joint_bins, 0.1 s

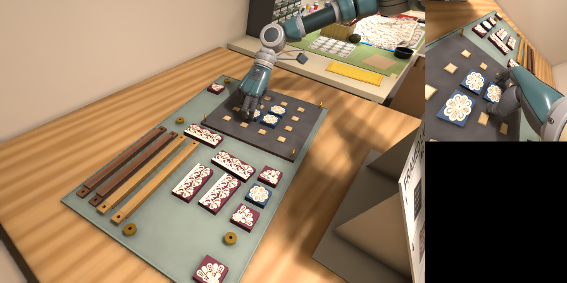R joints 69 64 -97 77 129 -52 -87, 504 -309 35, 0 0 -100, 21 98 0, 51, tips 15 14 124, 23 80 125, 6 80 125, -10 41 59, -22 40 53. Torso joints 695. Base. Camera 407 396 522, 23 -71 -66, -94 -34 3

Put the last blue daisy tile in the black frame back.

130 130 129 131 126 127 131 135 128 128 128 128 128 128 128 128 128 128 128 128 128 128 128 128 128 128 128
